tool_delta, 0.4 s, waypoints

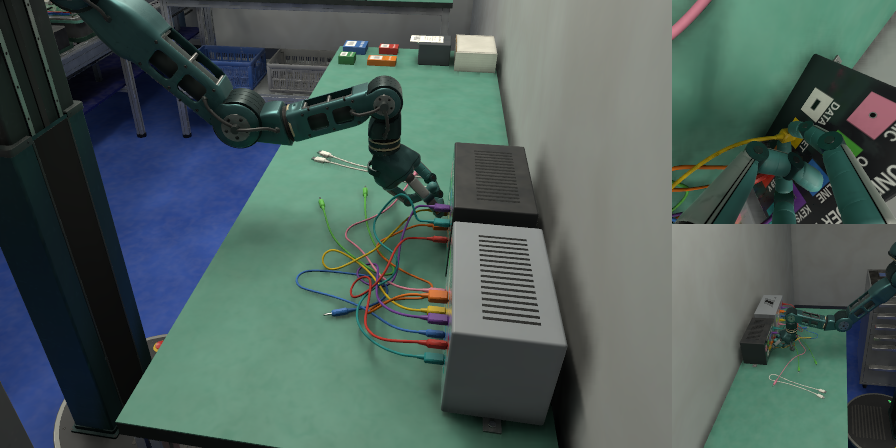R 184 585 929, 66 74 -13, 72 -68 -14, 23, tips 0 29 107, 13 7 156, -13 8 156. Base. Camera 1488, -1 56 83, 100 1 0

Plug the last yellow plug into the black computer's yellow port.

R500510509499500500485i485492492m516491492 B500500500
